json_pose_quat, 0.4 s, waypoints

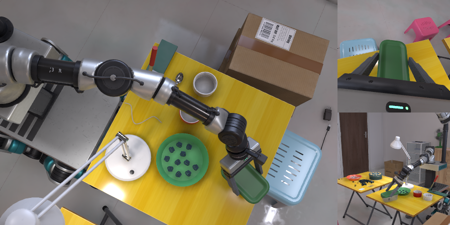R 844 71 76, 53 -33 -78, -42 -90 10, 100. Camera 589 -22 1126, -8 17 -98, 90 44 0
{"arm": {"position": [0.844, 0.071, 0.076], "rotation": [0.117, 0.925, -0.188, 0.310], "gripper": 0.100}}

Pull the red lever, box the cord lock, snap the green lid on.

{"arm": {"position": [0.841, 0.072, 0.067], "rotation": [0.129, 0.909, -0.184, 0.352], "gripper": 0.090}}
